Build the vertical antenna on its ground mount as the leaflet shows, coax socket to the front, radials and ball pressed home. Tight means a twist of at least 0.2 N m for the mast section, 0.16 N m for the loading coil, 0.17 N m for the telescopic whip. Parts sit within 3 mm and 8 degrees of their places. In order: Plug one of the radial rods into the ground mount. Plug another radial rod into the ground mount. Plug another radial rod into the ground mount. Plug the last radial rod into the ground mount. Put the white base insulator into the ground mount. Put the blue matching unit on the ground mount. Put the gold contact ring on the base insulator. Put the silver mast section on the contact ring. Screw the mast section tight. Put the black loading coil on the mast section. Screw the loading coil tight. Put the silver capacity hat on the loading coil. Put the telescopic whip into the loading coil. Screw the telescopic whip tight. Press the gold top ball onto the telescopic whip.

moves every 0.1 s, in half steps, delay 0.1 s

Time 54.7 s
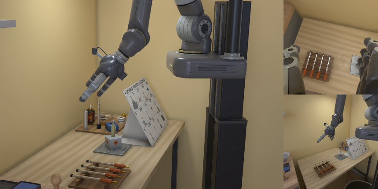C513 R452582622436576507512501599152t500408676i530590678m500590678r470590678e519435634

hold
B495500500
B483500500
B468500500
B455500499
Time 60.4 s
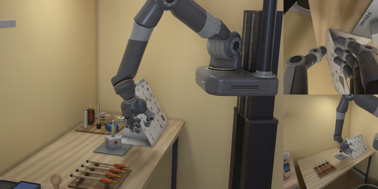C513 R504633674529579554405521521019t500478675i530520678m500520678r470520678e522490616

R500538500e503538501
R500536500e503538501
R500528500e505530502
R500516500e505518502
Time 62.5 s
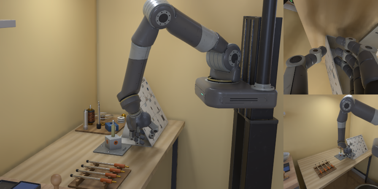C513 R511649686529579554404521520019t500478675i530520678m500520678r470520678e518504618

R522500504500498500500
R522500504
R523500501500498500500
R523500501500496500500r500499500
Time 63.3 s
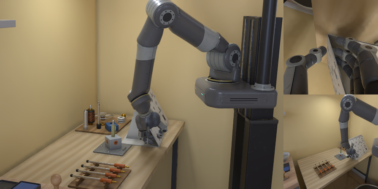C513 R521649687527579555404521517019t500478675i530520678m500520678r470521678e520504615

R522500504
R522500504500498500500r500498499
R522500504
R520500503500498500500
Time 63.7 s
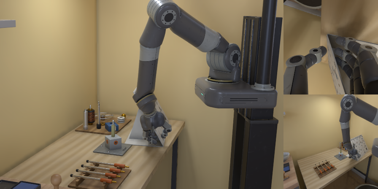C513 R525649688526579556403521515019t500478675i530520678m500520678r470520678e522504613

R504500495r500498500
R492496484
R489488470r500499500
R492480459r500501500
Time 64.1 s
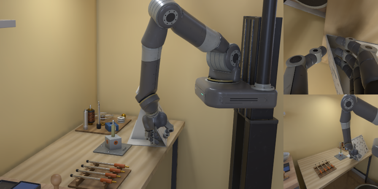C513 R526649687525579556403521514019t500478675i530520678m500520678r470519678e523503612

R494478458
R496482466r500501500
R498490483
R499498494
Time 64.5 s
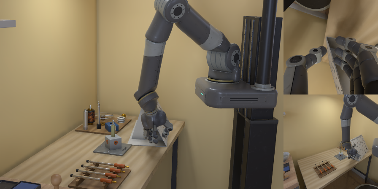C513 R525644678525579556403521514019t500478675i530520678m500520678r470520678e528498610

R500500500
hold
hold
hold
R487498489496510509500
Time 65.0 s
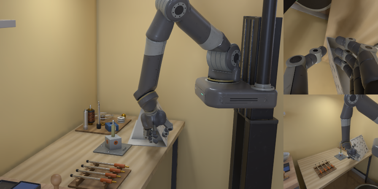C513 R525644677525579556403521514019t500478675i530520678m500520678r470520678e529498610

R473494474488522520500
R456488460482536530500
R442486447477550537500
R433484438469560539500
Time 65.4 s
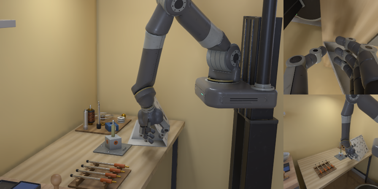C513 R519643672522586546405509529019t500478675i530520678m500520678r470520678e530491616

R430484435466566538500
R430484435463568533500
R431484434460566528500
R435486442461562521500
